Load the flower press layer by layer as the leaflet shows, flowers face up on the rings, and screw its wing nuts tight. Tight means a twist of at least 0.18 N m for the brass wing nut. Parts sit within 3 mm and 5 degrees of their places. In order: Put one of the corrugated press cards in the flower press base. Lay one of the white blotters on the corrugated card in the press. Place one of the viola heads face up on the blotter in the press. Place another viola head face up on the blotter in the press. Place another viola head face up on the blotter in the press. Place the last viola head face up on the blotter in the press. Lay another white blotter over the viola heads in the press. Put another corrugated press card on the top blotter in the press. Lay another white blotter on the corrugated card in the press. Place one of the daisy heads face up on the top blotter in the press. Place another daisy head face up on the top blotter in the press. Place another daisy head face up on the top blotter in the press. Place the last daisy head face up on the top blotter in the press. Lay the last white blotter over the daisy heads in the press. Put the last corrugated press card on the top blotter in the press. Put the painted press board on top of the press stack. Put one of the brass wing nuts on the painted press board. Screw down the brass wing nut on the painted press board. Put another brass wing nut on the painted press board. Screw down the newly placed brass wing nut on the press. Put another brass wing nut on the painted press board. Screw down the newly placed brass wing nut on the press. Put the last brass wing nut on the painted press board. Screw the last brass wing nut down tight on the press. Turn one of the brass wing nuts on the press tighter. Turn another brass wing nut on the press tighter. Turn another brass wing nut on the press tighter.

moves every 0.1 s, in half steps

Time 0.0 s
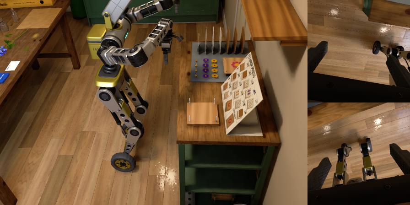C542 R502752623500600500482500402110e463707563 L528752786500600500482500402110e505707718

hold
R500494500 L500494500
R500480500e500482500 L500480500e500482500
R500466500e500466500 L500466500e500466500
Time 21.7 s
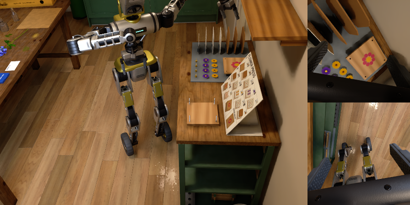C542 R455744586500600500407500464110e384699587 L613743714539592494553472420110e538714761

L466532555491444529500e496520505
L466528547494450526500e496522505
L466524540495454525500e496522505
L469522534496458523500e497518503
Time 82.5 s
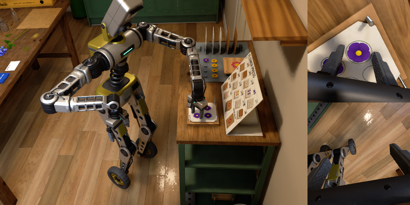C542 R433788511500600500440500420110e361726508 L538809556500600500436500577052e532736625

L500468503
L502436510500498500500e514460512
L510430537500488500500
L517446567500478500500
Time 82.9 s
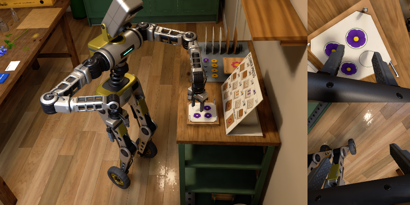C542 R433788510500600500440500420110e361726508 L539797561500600500432500573052e535729630

L523470590500472500500
L525492603502468501500
L527504607502466501500e521490602
L527506607500466500500
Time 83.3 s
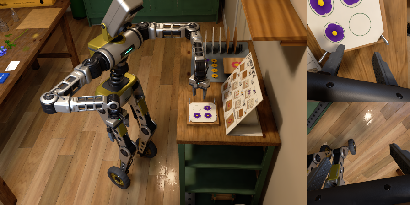C542 R433788511500600500440500420110e361726508 L544795580500600500418500558052e541726651

L526504606500468500500
L524506607502468501500
L526504606502466501500
L527504607502466501500
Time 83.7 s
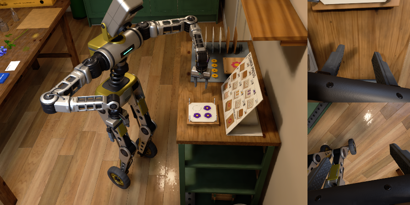C542 R433788511500600500440500420110e361725508 L550796606500600500405500533052e541726674

L527504607502468501500e478494591
L526506606500468500500
L526504606500466500500
L524506607502466501500
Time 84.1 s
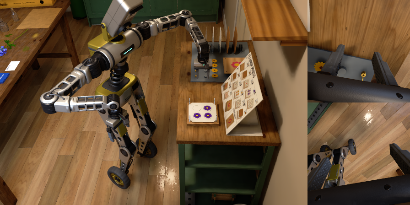C542 R433788511500600500440500420110e361725508 L556797630500600500400500508052e534726694

L526504606503466500500
L526504606501468498500
L526504606500468500500
L527504607500466500500
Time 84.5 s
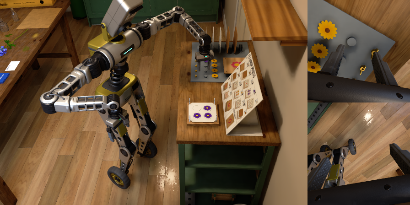C542 R433788511500600500440500420110e361725508 L561798653500600500401500483052e523726710

L527504607500466500500
L526504606500468500500
L527504604500468500500
L527506604502466501500
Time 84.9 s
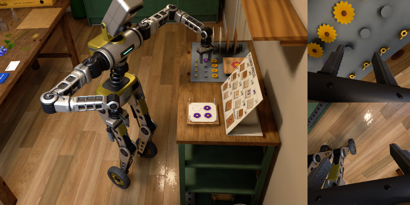C542 R433788511500600500440500420110e361725508 L567799676500600499409500459052e513726719

L526506606502466501500
L524508602501468498500
L519520579501476498500
L513532550500486500500
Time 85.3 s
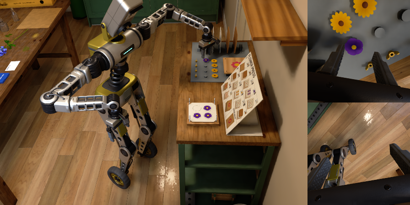C542 R433788511500600500440500420110e361725508 L571801694500600500419500442052e508725723

L507524522500494500500
hold
hold
L498514499
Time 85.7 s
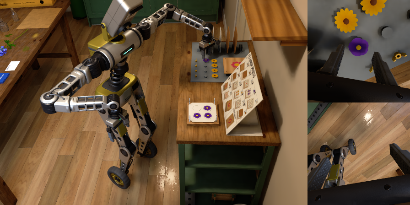C542 R433788511500600500440500420110e361725508 L572804697500600500420500440052e509725722

L499528502
L499532502
L499526502
L500516500
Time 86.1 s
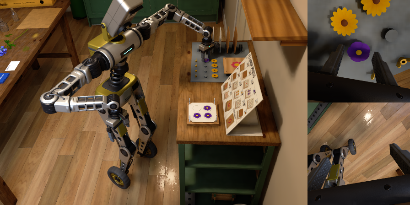C542 R433788511500600500440500420110e361725508 L571810697500600500420500440052e510726721

hold
hold
hold
L500500500500498500487
hold
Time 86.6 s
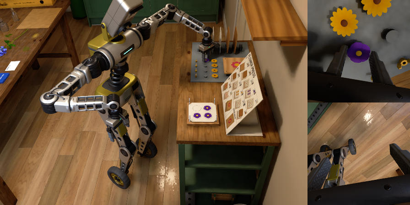C542 R433788511500600500440500420110e361725508 L572811697500600500421500439040e511726721

hold
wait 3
L500468497
L498436490
L489426464
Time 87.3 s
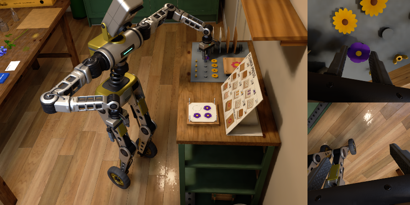C542 R433788511500600500440500420110e361725508 L571804696500600500421500439040e509725723

L482438435
L478462411
L475486397
L473498393
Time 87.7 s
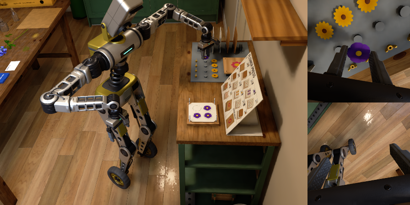C542 R433788511500600500440500420110e361725508 L568795681500600500421500439040e511725721

L471498392500498500500
L471496392
L471496395
L471498395
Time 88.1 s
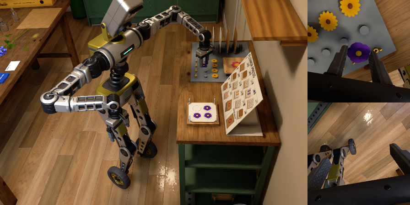C542 R433788511500600500440500420110e361725508 L561794655500600500421500438040e520726713

L471498395499498502500e552502442
L473498393
L474496391
L471498395
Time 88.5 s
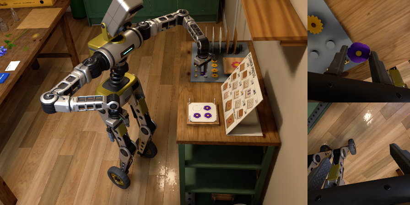C542 R433788511500600500440500420110e361725508 L555794632500600500422500438040e531727699

L471496395
L473496393
L473498393500498500500e531500405
L471498395e523498404
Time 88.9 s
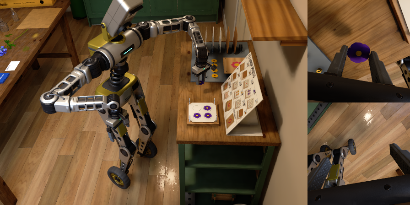C542 R433788511500600500440500420110e361725508 L549793608500600500422500437040e539729679

L471496395e516502401
L473496393e509504397
L473498393498498499500e500506401
L473508396e492510401
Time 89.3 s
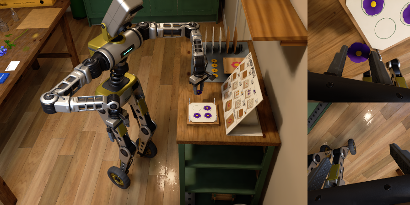C542 R433788511500600500440500420110e361725508 L543793585500600500423500436040e542730657

L474526407e487512407
L485556440
L495574475
L498564496
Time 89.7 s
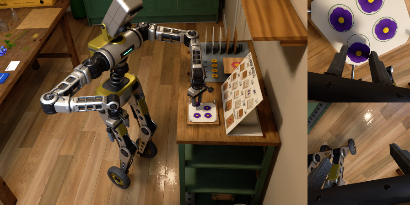C542 R433788510500600500440500420110e361726508 L540803571500600500423500436040e539735642

L500542500
L500518500
L502506501
hold
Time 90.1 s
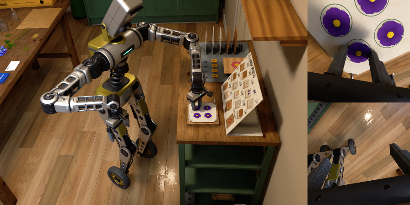C542 R433788511500600500440500420110e361726508 L539808571500600500423500436040e538738642

hold
L500500500499500502512
hold
L500500500500500500500
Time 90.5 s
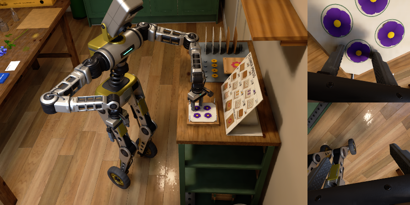C542 R433788511500600500440500420110e361726508 L540809571500600499423499436053e538738642

hold
hold
hold
L500466503
L501432508
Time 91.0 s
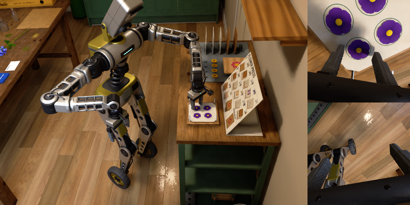C542 R433788511500600500440500420110e361726508 L540804572500600499423500436052e539737643

L509422536500504500500
L516434568500510500500e516460571
L522454592502514501500
L524474604502514501500
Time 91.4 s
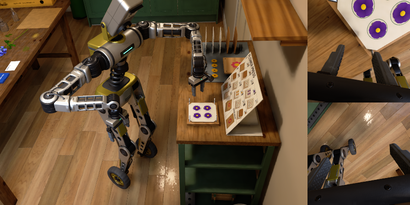C542 R433788511500600500440500420110e361724508 L543791587500600500418500442052e542729656

L525484610502514501500
L526482609500516500500
L524482607500516500500
L523484609500516500500
